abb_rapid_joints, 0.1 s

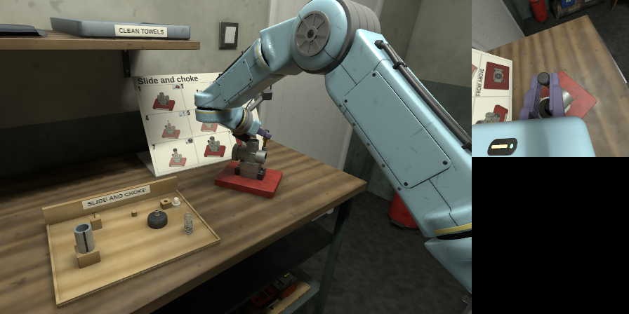R joints 8 47 8 80 -97 94 -81, 644 -200 148, -9 -86 -50, -99 11 -1, 15. Torso joints 509. Base. Camera 126 350 420, 69 -59 -42, -63 -77 6
MoveAbsJ [7.7,47.3,7.7,80.4,-96.6,93.7,-81.1], vmax, fine, tool0;
g_MoveTo 14.8;
Set_torso [509.4];
Set_base [0.0,0.0,0.0];

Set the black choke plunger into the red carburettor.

MoveAbsJ [8.2,47.8,8.8,80.4,-96.8,93.7,-80.6], vmax, fine, tool0;
g_MoveTo 0.0;
Set_base [0.0,0.1,0.0];
